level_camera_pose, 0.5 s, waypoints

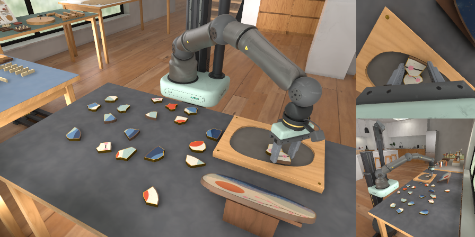R 331 512 561, 0 100 0, -95 0 -32, 54. Base. Camera 1339, 1 56 83, 100 -1 0
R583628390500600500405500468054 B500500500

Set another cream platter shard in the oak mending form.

R583629391500600500405500468044
